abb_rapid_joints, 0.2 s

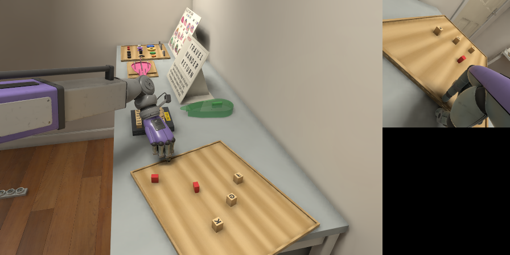R joints -24 76 174 -34 -92 116, 649 147 841, -1 0 -100, 3 -100 0, 1, tips 15 34 122, 16 63 122, 6 36 87, -8 32 79, -18 32 70. Torso joints 696. Base. Camera 329 -473 1385, 47 70 -53, 83 -55 1
MoveAbsJ [-23.9,76.4,174.4,-33.9,-92.2,115.7], vmax, fine, tool0;
g_MoveTo 0.8;
Set_thumb [14.7,33.9,121.9];
Set_index [15.7,63.1,122.2];
Set_middle [6.1,36.3,86.7];
Set_ring [-8.3,31.8,78.5];
Set_little [-18.3,32.1,70.4];
Set_torso [696.3];
Set_base [0.0,0.0,0.0];

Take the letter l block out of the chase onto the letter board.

MoveAbsJ [-24.2,76.7,187.2,-33.2,-92.9,116.6], vmax, fine, tool0;
g_MoveTo 0.0;
Set_thumb [15.2,33.4,121.8];
Set_index [16.4,58.5,121.3];
Set_middle [6.1,36.0,87.4];
Set_ring [-8.3,31.8,78.4];
Set_little [-18.1,32.3,70.7];
